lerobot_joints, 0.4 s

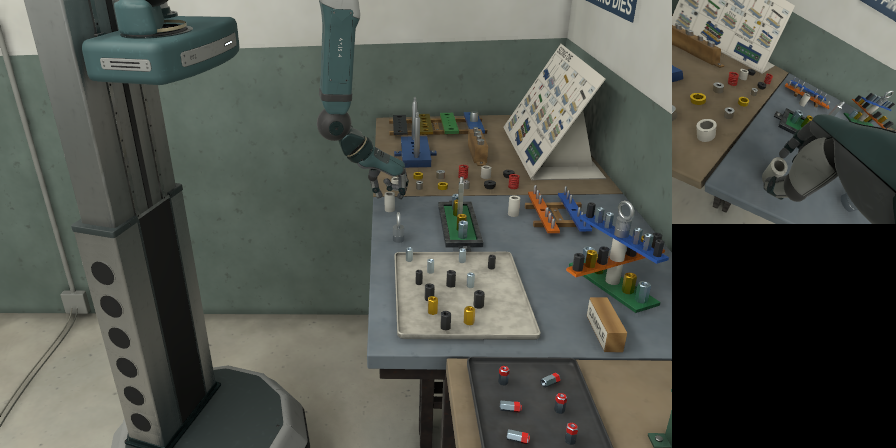R joints -29 78 107 -45 24, 462 252 44, -4 26 -97, 99 17 0, 20, tips 15 22 125, 15 72 126, 7 44 74. Torso joints 932. Base. Camera 844 -1046 662, -33 82 -46, 93 35 -4
{"j1.pos": -28.7, "j2.pos": 78.2, "j3.pos": 107.2, "j4.pos": -45.0, "j5.pos": 24.1, "grip.pos": 21, "thumb_x.pos": 15.4, "thumb_y.pos": 22.3, "thumb_z.pos": 124.7, "index_x.pos": 15.0, "index_y.pos": 72.0, "index_z.pos": 125.7, "middle_x.pos": 6.5, "middle_y.pos": 43.6, "middle_z.pos": 74.1, "t1.pos": 931.9, "forward.pos": 0.0, "left.pos": 0.0, "turn_left.pos": 0.0}

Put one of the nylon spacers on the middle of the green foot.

{"j1.pos": -28.7, "j2.pos": 78.2, "j3.pos": 107.2, "j4.pos": -45.0, "j5.pos": 24.1, "grip.pos": 9, "thumb_x.pos": 15.0, "thumb_y.pos": 30.3, "thumb_z.pos": 124.7, "index_x.pos": 15.1, "index_y.pos": 62.5, "index_z.pos": 125.8, "middle_x.pos": 6.5, "middle_y.pos": 43.8, "middle_z.pos": 73.7, "t1.pos": 931.9, "forward.pos": 0.0, "left.pos": 0.0, "turn_left.pos": 0.0}
